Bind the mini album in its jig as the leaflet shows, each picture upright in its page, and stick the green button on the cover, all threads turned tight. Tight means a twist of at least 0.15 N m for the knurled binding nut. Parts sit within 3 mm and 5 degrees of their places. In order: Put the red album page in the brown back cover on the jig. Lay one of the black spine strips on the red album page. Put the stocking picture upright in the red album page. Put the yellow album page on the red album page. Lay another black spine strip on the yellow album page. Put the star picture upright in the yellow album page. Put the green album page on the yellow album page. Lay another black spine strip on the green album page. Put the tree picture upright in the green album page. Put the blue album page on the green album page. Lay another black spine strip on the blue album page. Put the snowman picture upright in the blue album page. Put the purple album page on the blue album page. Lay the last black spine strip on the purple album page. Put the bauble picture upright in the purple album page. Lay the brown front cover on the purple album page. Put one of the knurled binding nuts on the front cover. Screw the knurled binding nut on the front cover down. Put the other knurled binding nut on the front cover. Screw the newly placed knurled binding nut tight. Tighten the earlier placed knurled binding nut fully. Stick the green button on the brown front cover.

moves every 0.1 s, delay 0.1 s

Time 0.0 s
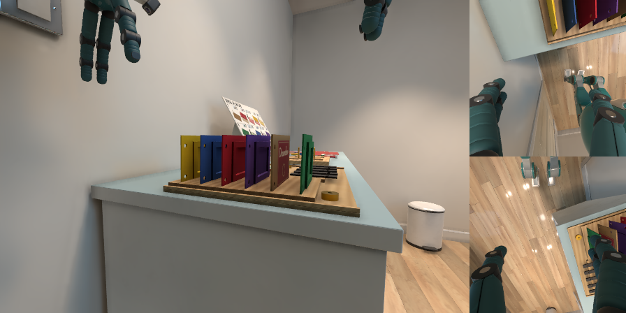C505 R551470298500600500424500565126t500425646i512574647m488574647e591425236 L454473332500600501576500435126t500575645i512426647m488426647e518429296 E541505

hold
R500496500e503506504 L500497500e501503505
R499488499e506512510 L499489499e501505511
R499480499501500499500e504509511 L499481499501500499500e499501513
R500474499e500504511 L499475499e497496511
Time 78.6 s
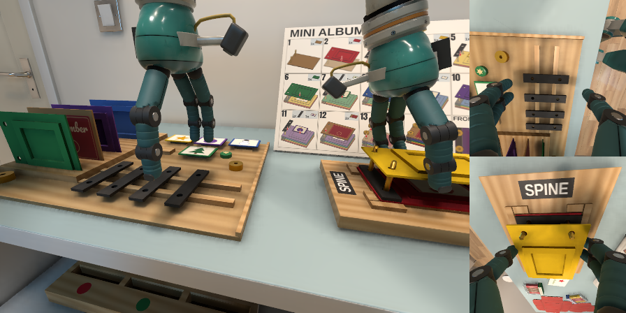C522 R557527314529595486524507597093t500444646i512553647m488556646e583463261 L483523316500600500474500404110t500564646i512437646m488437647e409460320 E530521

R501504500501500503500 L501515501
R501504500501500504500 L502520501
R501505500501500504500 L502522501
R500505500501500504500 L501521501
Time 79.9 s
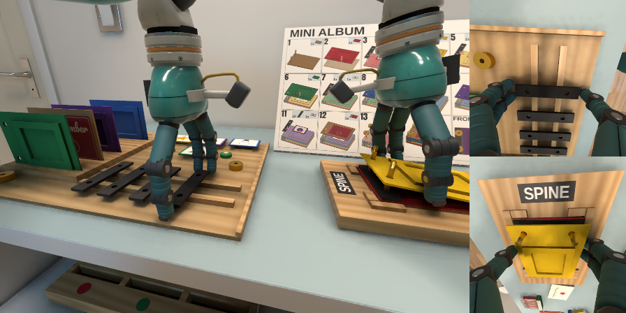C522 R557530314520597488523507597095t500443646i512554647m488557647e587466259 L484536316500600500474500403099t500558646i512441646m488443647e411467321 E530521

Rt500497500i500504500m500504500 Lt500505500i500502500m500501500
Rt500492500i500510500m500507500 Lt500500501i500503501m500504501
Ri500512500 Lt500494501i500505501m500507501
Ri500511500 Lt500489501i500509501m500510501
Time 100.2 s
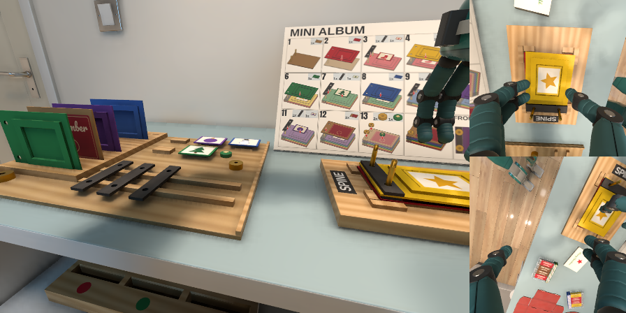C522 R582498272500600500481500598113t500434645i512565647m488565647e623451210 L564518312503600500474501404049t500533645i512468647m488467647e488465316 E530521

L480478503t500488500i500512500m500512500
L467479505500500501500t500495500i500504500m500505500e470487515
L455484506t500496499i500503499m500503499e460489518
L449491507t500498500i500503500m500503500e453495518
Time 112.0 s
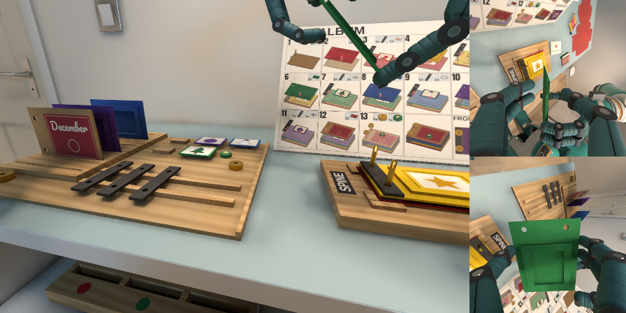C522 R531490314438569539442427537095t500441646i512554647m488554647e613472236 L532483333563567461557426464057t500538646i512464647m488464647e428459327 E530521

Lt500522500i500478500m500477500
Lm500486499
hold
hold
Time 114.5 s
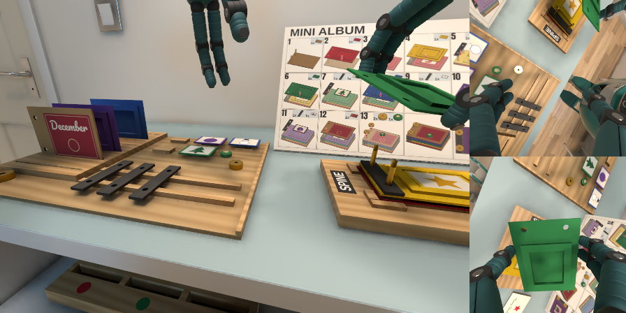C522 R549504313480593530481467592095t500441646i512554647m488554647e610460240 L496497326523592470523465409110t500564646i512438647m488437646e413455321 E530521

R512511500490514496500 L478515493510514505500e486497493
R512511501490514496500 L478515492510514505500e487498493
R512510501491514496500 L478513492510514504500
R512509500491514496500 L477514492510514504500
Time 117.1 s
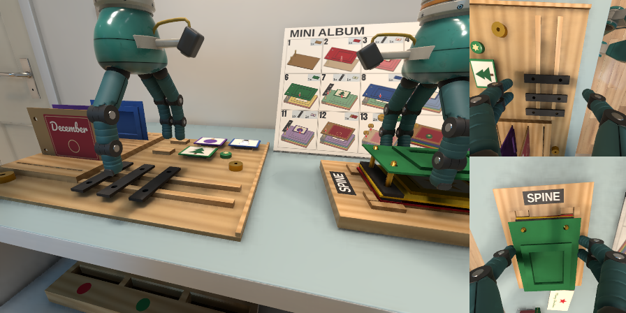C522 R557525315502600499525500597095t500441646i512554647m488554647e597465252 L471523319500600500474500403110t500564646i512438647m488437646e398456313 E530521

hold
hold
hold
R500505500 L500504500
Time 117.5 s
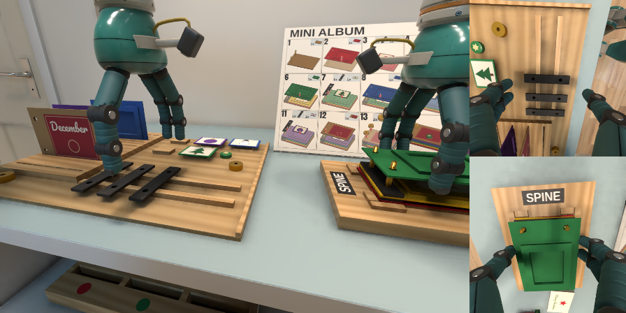C522 R557526315502600499525500597095t500441646i512554647m488554647e598465252 L471523319500600500474500403110t500564646i512438647m488437646e398456313 E530521

R500510500 L500508500
R500511500 L501514500
R500509500 L502519501
R499506500 L502522501
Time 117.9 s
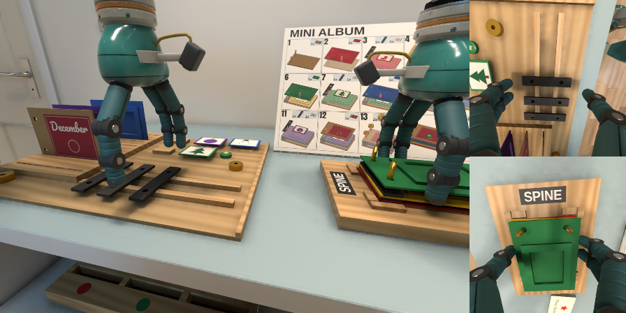C522 R557530315502600499525500597095t500441646i512554647m488554647e598468252 L471528319500600500474500403110t500564646i512438647m488437646e398458314 E530521

L501521501500499500500
R500500500 L500516500
L500510500
L500505500
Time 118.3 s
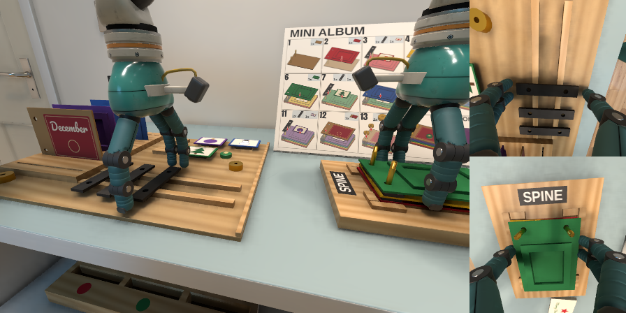C522 R557531315502600499525500597095t500441646i512554647m488554647e597468252 L472536319500600500475500403110t500564646i512438647m488437646e399462315 E530521

hold
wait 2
Rt500504500i500497500m500497500 Lt500494500i500507500m500509500
Rt500501500i500500501m500500501 Li500510500m500511500
Rt500499500i500502500m500502500 Lt500495500i500504500m500505500
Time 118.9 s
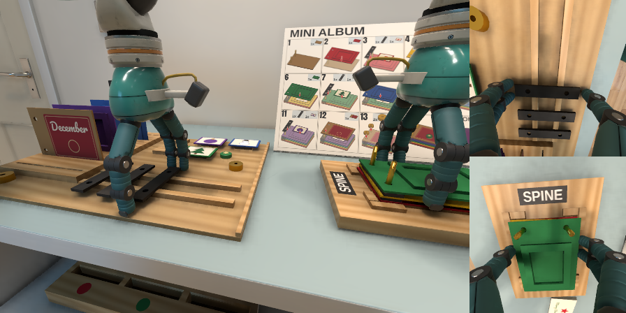C522 R557531315502600499525500597097t500440645i512555647m488555647e597468252 L472536319500600500475500403100t500560646i512443647m488444646e399462315 E530521

Rt500497500i500503500m500503500 Li500504500m500504500
Rt500496500i500503500m500503500 Lt500500501i500501500m500502500
Rt500493500i500508500m500508500 Lt500497501i500504500m500505501
Rt500495500i500508500m500508500 Lt500492501i500506501m500507501
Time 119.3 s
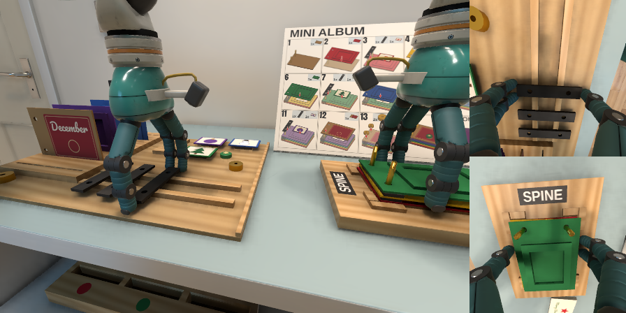C522 R557531315502600499525500597103t500437645i512558647m488558647e597468252 L472536319500600500475500403098t500560646i512445647m488446646e399462315 E530521

Rt500498500
Lt500489500i500508500m500508500
Lm500508500
hold
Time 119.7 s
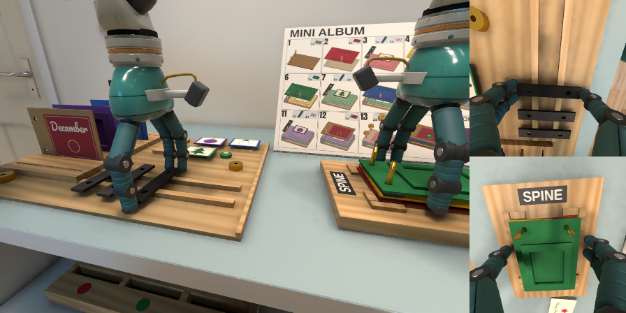C522 R557531315502600499525500597113t500434645i512565647m488565647e597468252 L472536319500600500475500403095t500558646i512446647m488447647e399462315 E530521

hold
R500498500 L500497500t500490501i500512501m500506500
R500493500 L500492500i500512501m500501500
R500484500 L500484500t500493501i500510501m500498500
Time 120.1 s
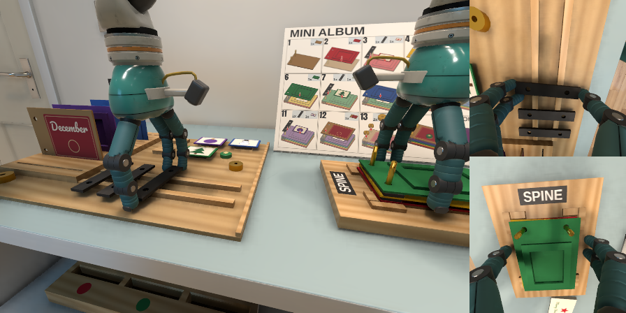C522 R557529315502600499525500597114t500434645i512565647m488565647e597467252 L472534319500600500475500403089t500556646i512445646m488455647e399461315 E530521

R500474500e500483500 L500474500t500495501i500509501m500496500
R504466493500498500500 L506465499t500498500i500507500e503485500
R510463482500495500500 L516461498t500499500i500506500m500501500
R517466472500491501500 L530466499t500499500i500505500m500501500
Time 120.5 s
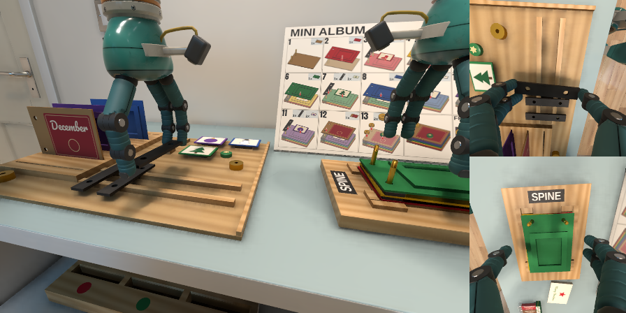C521 R555513314502600500522500597114t500434645i512565647m488565647e595456253 L470517321500600500475500403090t500556646i512446647m488452647e396452315 E530521

R522474464499489501500 L543479498499500500500
R525481459499488501500 L550491498t500498500m500499500
R525484457500487501500 L552498498i500504500
R525485457500487500500 L553501498t500498500m500498500
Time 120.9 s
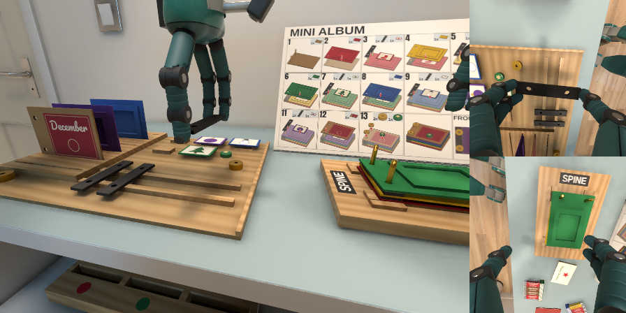C522 R570506294501600501503499600114t500434645i512565647m488565647e614455233 L495514319500600499475499403092t500558645i512446646m488452647e422460325 E530521

R525486457499487500500e522490457 L553502498
R524487461499488501500e518490458 L553502498
R520488467499490501500 L553503498
R514492475499492500500 L552503498e550501499
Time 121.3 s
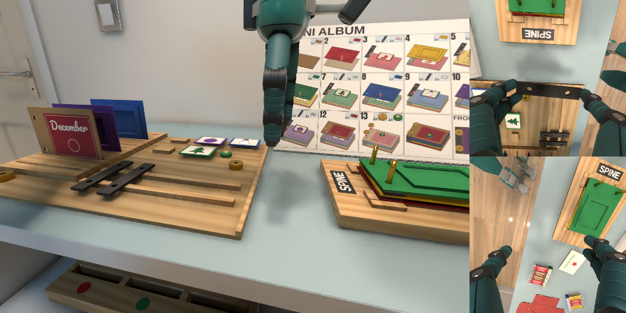C522 R580500277500600501485499599114t500434645i512565647m488565647e622451215 L519516318499600500475499403093t500559645i512445646m488451647e446463329 E530521

R509495484499495500500 L551502499500500499500
R505497491 L547501499
L540503498
R501500500500500500500 L531501499
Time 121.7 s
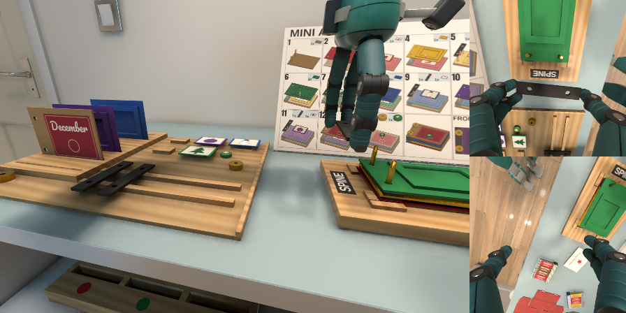C522 R582498272500600500481500598114t500434645i512565647m488565647e623450210 L539517317499600500475499403093t500559645i512445646m488451647e466464326 E530521

L520501500
L510500500i500504501
hold
hold
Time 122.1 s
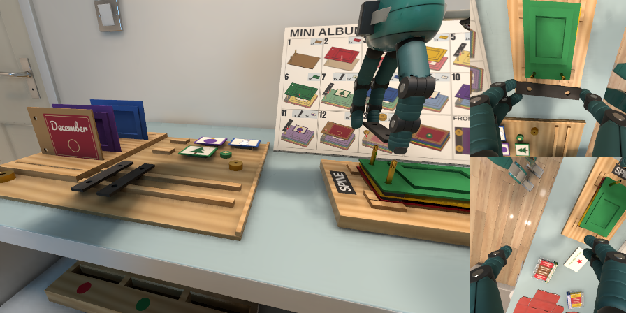C522 R582498272500600500481500598114t500434645i512565647m488565647e623450210 L545517317500600500475500403093t500558645i512445646m488451647e471464324 E530521

Li500506501m500501500
Lt500495501i500508501m500503500
Lt500493501i500508500m500504500
hold
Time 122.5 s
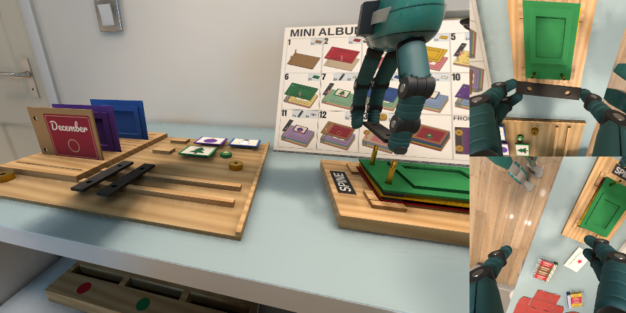C522 R583498273500600500481500598114t500434645i512565647m488565647e623450210 L545517317500600500475500403092t500558645i512446647m488452647e471464324 E530521

Lt500494500m500501500
Lt500496500i500506500m500499500
L501502500t500497500m500498500
L503505499500498499500i500506501
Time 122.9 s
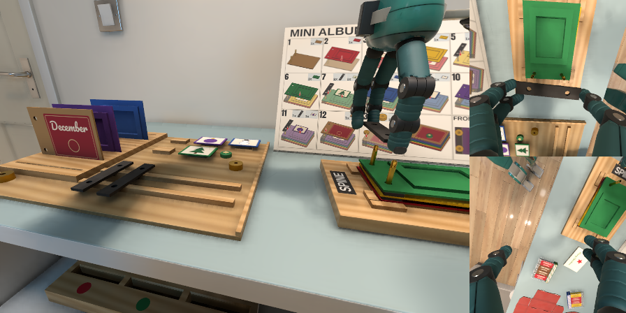C522 R582498273500600500481500598114t500434645i512565647m488565647e623450210 L545517317500600500475500403092t500558645i512445646m488454647e471464324 E530521

L505510499500496498500t500497501i500505501
L506514499500496497500t500498501
L505515499500497498500m500499500
L503512499500498499500
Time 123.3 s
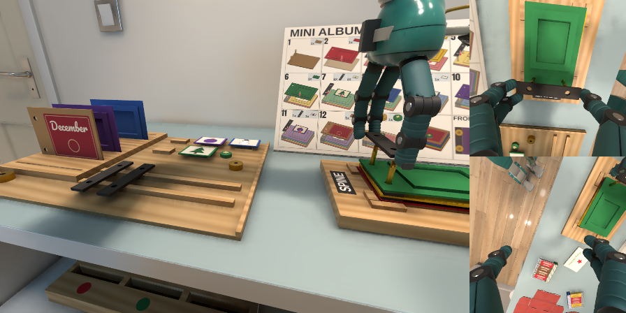C522 R582499273500600500481500598114t500434645i512565647m488565647e623450210 L547522317503600500480501402093t500559646i512445646m488453647e472467324 E530521

L501509500t500497500
L500507500i500504500
L500505500
L500504500
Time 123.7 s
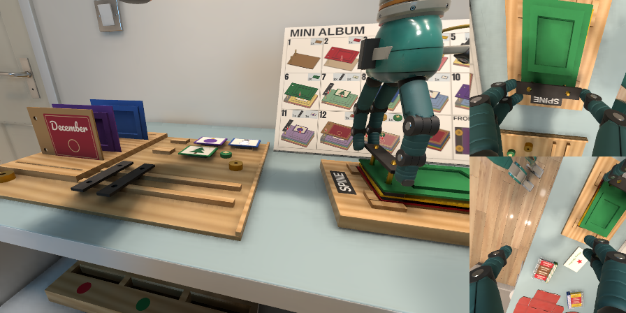C522 R582498273500600500481500598114t500434645i512565647m488565647e623450210 L548526317504600500481501402093t500559645i512445646m488452647e472469324 E530521

L500503500
hold
hold
L500504501
L500507501
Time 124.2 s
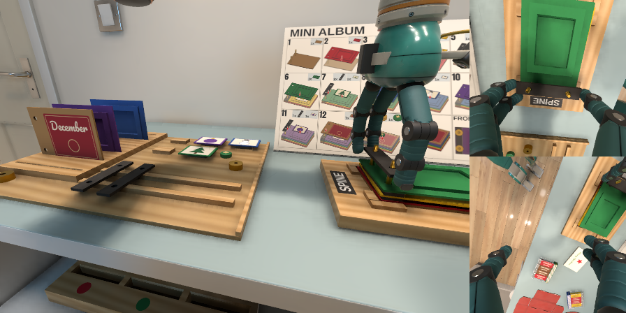C522 R583498273500600500481500598114t500434645i512565647m488565647e623450210 L548527317504600500480501402093t500558645i512445646m488452647e472470324 E530521

L500509500
L500508500
L500505500
hold
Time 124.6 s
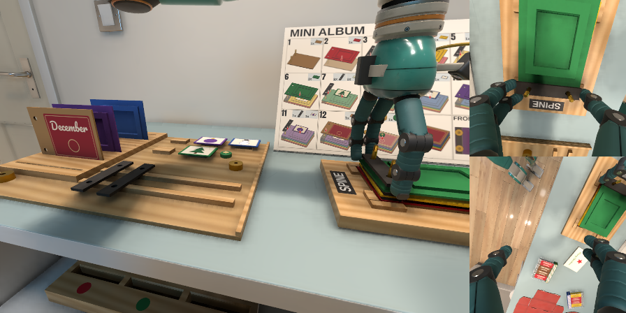C522 R583498272500600500481500598114t500434645i512565647m488565647e623450210 L548530317504600500481501402093t500558645i512445646m488452647e472472324 E530521

hold
Lt500498500i500501500m500496500
Lt500498500i500503500m500501500
Li500500501m500497500
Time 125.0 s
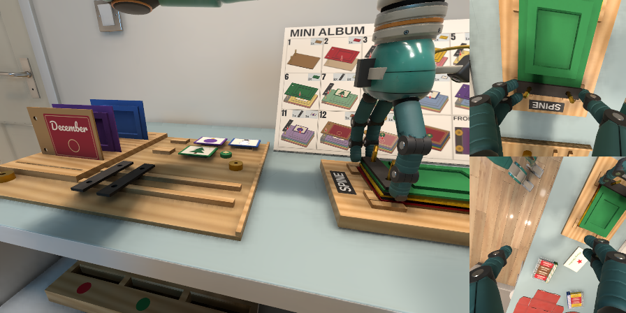C522 R583498273500600500481500598114t500434645i512565647m488565647e623450210 L548530317504600500481501402090t500556645i512448646m488451647e472472324 E530521

Lt500501501i500498501m500495500
Lt500504500i500494500m500490500
Lt500507500i500492500m500489500
Li500493500
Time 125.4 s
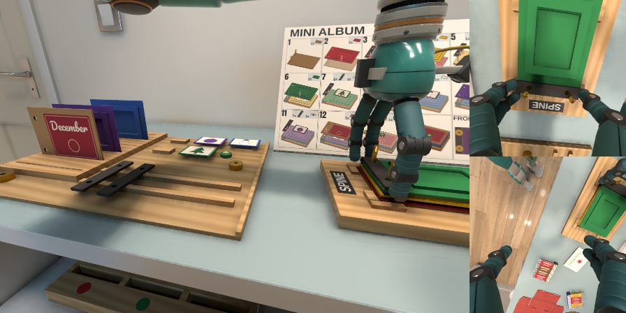C522 R583498273500600500481500598114t500434645i512565647m488565647e623450210 L548530317504600500480501402098t500559646i512444647m488444647e472472324 E530521

hold
hold
hold
hold
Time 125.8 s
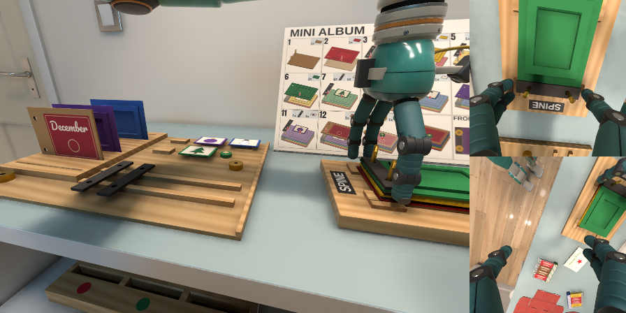C522 R583498273500600500481500598114t500434645i512565647m488565647e623450210 L548530317504600500481501402108t500563646i512438647m488439647e472472324 E530521

L500496500
L500490499
L500481499
L499477500e500484500
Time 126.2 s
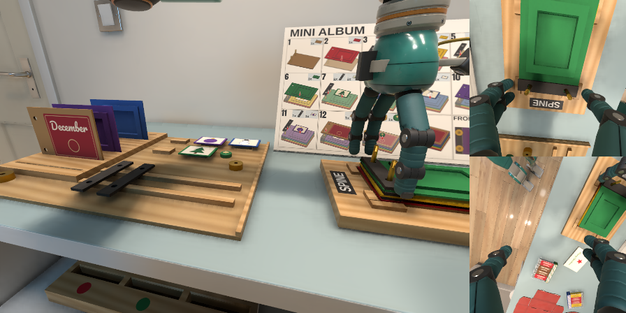C522 R583498273500600500481500598114t500434645i512565647m488565647e623450210 L548526317504600500480501402108t500563645i512438647m488439647e472470324 E530521

L500480501
L500487500
L500494500
hold
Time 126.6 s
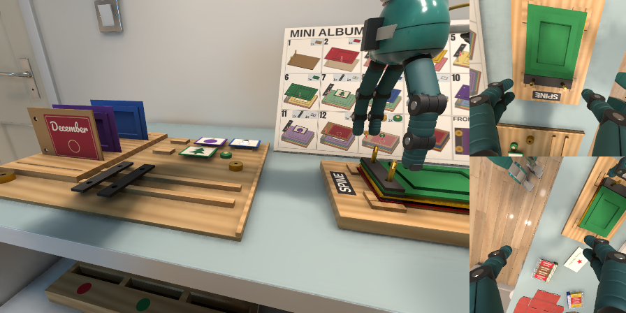C522 R583499273500600500481500598114t500434645i512565647m488565647e623451210 L548520317504600500481501402108t500563645i512438647m488438647e472466324 E530521

hold
L498496500t500495500i500503500m500503500
L495491502t500487500i500511500m500511500
L486489508500501500500
L476489513t500492500i500511500m500511500
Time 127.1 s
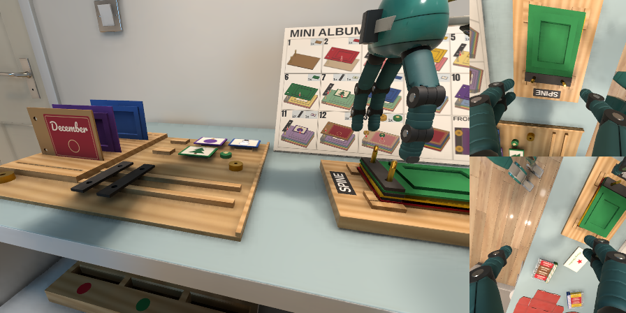C522 R582499272500600500481500598114t500434645i512565647m488565647e623451210 L546518317504600500481501402099t500558646i512442647m488442647e471465325 E530521

L466493519500501501500t500496500i500511500m500511500
L459497523500501501500t500496500i500511500m500511500
L455500524500502501500t500495500i500511500m500511500
L454501524t500493500i500505500m500504500e456496504
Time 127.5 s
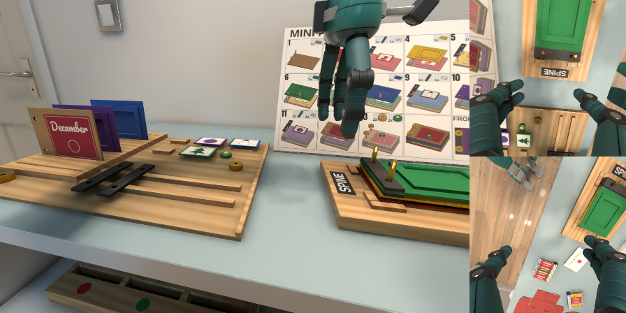C522 R583499273500600500481500598114t500434645i512565647m488565647e623451210 L533515325503600500479501402076t500549646i512456647m488456647e457464328 E530521

L455502524500501501500t500492500i500505500m500505500
L455502525500501501500t500492500
L455501525500501501500t500499500i500505499m500505499
L455503524500501502500t500498500i500501500m500501500
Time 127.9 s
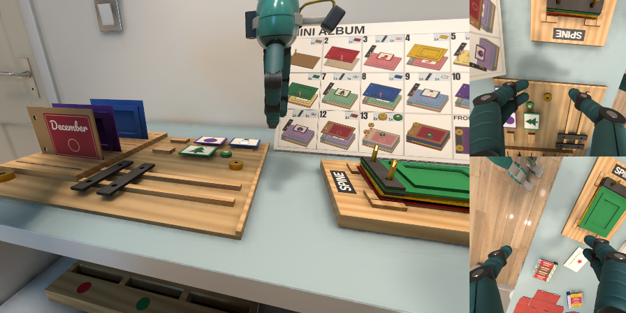C522 R583498273500600500481500598114t500434645i512565647m488565647e623450210 L510515337502600500477501403059t500540646i512463647m488463647e433462328 E530521

L455504524t500497500i500502500m500502500
L457505524500501501500t500493499i500504499m500504499
L463507520500501501500t500498500i500499500m500499500e472496491
L471509516500501501500m500498500e478496492
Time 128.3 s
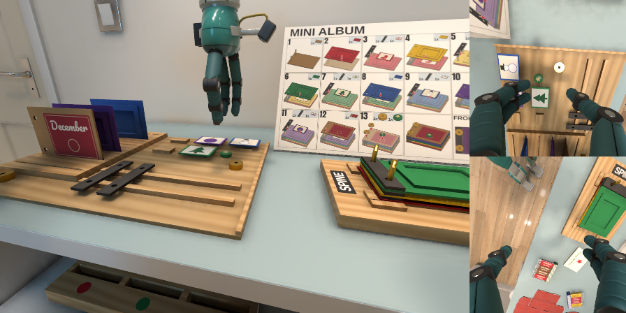C522 R582498273500600500481500598114t500434645i512565647m488565647e623450210 L491517347501600500475500403052t500536645i512467646m488467646e419461324 E530521

R500500500 L482510510
L491510505500501501500
L497505502
hold
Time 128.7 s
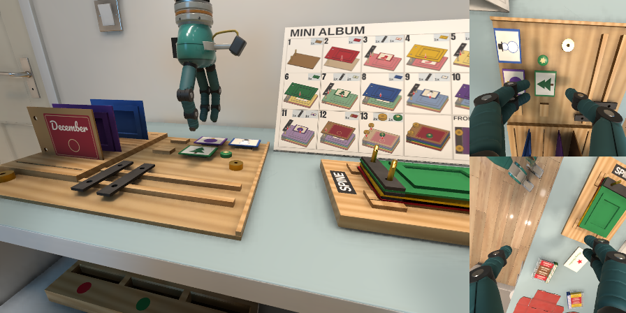C522 R582498273500600500481500598114t500434645i512565647m488565647e623450210 L484521350500600499474499403056t500537646i512464647m488464647e415462323 E530521

hold
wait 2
L499504501
L498509502
L495517503
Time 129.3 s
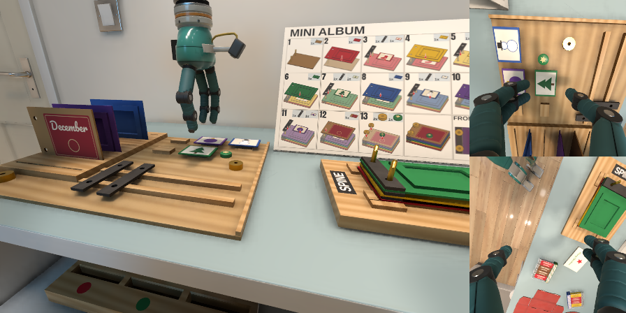C522 R582498273500600500481500598114t500434645i512565647m488565647e623450210 L484522351500600500474500403056t500537646i512464647m488464646e415462323 E530521

L494523503
L495525503
L497523502
L498517501
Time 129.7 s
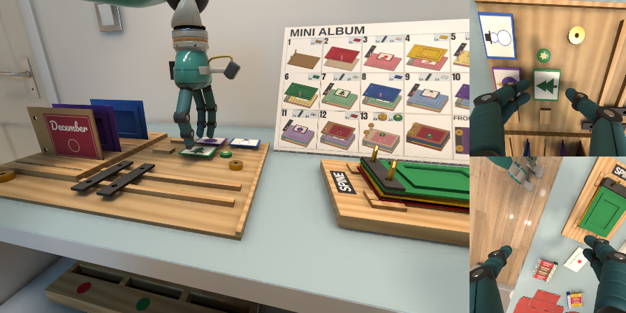C522 R582498273500600500481500598114t500434645i512565647m488565647e623450210 L481532352499600500474499403056t500537646i512464647m488464646e414466323 E530521

L499511500
L500505500
hold
hold
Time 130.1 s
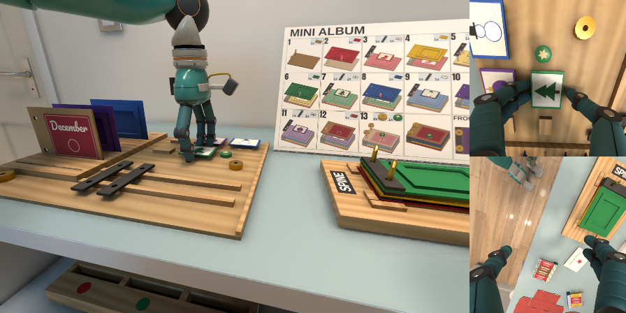C522 R582498273500600500481500598114t500434645i512565647m488565647e623450210 L481536352500600500474499403056t500537646i512464647m488464646e414468323 E530521

Lt500496500i500504500m500504500
L500500500t500495500i500505500m500505500
Lt500495500i500505500m500505500
L500500500500499500500t500499500i500501500m500501500
Lt500496499i500503499m500503499
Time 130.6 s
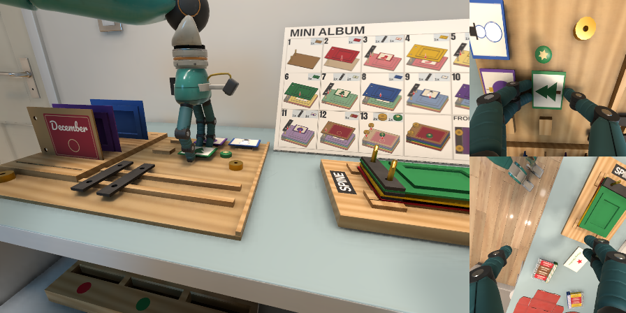C522 R582498273500600500481500598114t500434645i512565647m488565647e623450210 L481536352500600500474500403048t500533646i512468647m488468647e414468323 E530521

Lt500492498i500505499m500505499
L500499500t500491498i500507499m500506499
L500495500m500506499
L500490500t500491498i500507499m500507499
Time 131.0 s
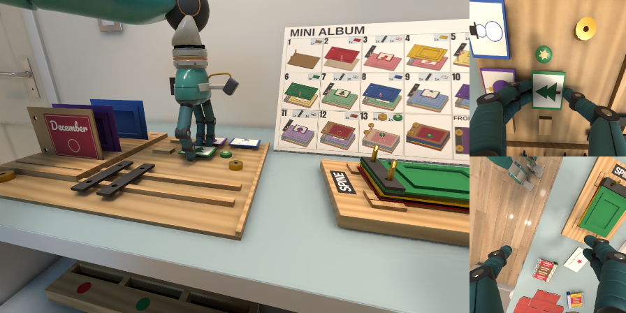C522 R582498273500600500481500598114t500434645i512565647m488565647e623450210 L481535352500600500475500403046t500532645i512469646m488469646e414467323 E530521

L500480500
L501471499
L507463496
L516462492
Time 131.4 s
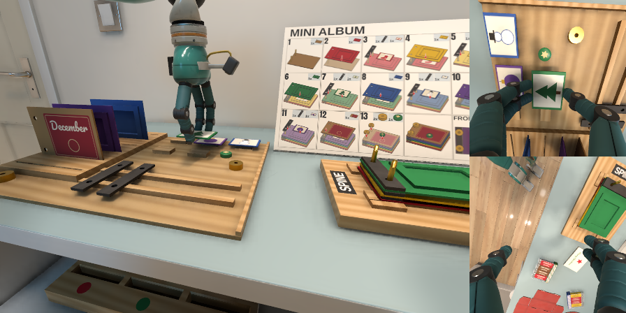C522 R582498272500600500481500598114t500434645i512565647m488565647e623450210 L482523351500600500475500403046t500532645i512469646m488469646e414463323 E530521

L529470485e521489507
L540483480
L545493478
L546497478
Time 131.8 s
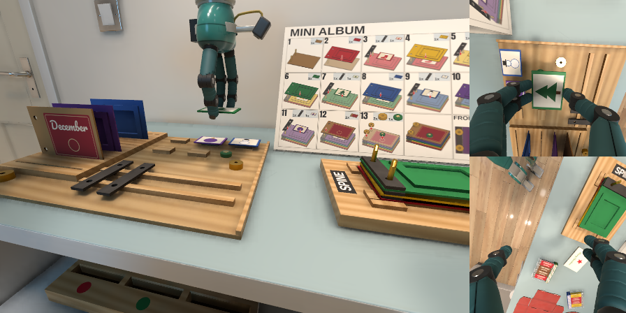C522 R583498273500600500481500598114t500434645i512565647m488565647e623450210 L498514344499600500475500403046t500532645i512469646m488469646e426461327 E530521

L546500478500500499500
L545502478
L545502477e542501502
L546502477e544500500
